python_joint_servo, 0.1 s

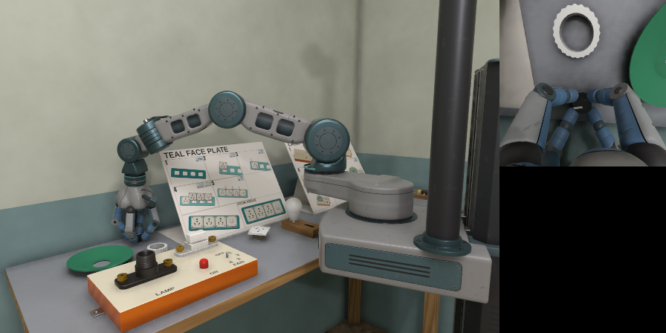R joints 24 -47 64 54 9 57 -13, 726 111 23, 11 -5 -99, 88 47 8, 26, tips 0 -23 157, 22 0 156, 0 22 157, -23 0 157. Torso joints 590. Base. Camera -25 831 374, 45 -88 -15, -89 -45 -2
arm.servo_j([0.427, -0.826, 1.119, 0.935, 0.162, 0.994, -0.227])
arm.gripper.move(0.026)
arm.move_thumb(0.000, -0.023, 0.157)
arm.move_index(0.022, 0.000, 0.156)
arm.move_middle(0.000, 0.022, 0.157)
arm.move_ring(-0.023, 0.000, 0.157)
torso.move(0.590)
base.move(0.000, 0.000, 0.000)

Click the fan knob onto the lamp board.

arm.servo_j([0.448, -0.863, 1.079, 0.971, 0.165, 0.995, -0.218])
arm.gripper.move(0.011)
arm.move_thumb(0.000, -0.012, 0.152)
arm.move_index(0.008, 0.000, 0.150)
arm.move_middle(0.000, 0.006, 0.148)
arm.move_ring(-0.008, 0.000, 0.149)
